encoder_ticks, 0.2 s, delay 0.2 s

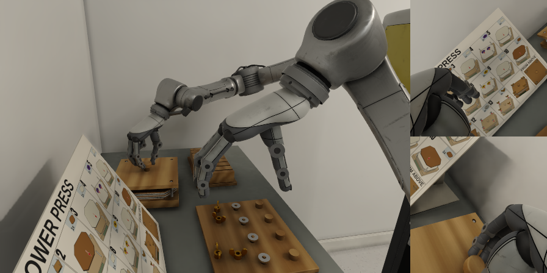R joints 54 47 -58 92 58 -51 21, 742 -173 107, 0 3 -100, 82 57 2, 21, tips 15 28 134, 26 64 135, 6 65 135, -11 46 60. L joints 35 43 -26 145 37 -116 62, 520 218 257, 0 0 -100, -100 0 0, 104, tips 9 10 133, 25 -112 135, 6 -113 135, -11 -113 131. Torso joints 737. Base. Camera 599 571 454, -5 -94 -33, -100 5 2
2662,2580,1387,3092,2709,1464,2284,21,15,28,134,26,64,135,6,65,135,-11,46,60,2443,2540,1755,3692,2474,733,2755,104,9,10,133,25,-112,135,6,-113,135,-11,-113,131,737,0,0,2048

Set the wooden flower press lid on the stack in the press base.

2655,2574,1384,3083,2702,1473,2281,6,13,49,128,24,55,132,6,53,129,-11,46,60,2443,2540,1755,3693,2474,733,2755,104,9,10,133,25,-112,135,6,-113,135,-11,-113,131,738,0,0,2048
